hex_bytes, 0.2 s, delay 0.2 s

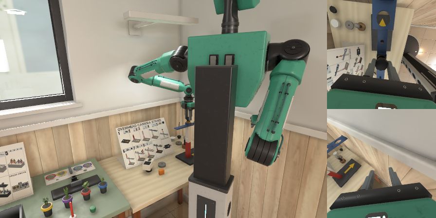R 564 433 1137, 12 64 76, 99 0 -15, 43. L 167 438 1341, 0 100 -1, 51 0 -86, 34. Base. Camera 766, -1 26 96, 100 3 0

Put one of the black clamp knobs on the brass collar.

8008008008008008009CC8057FF8018037FB59F95A800800800
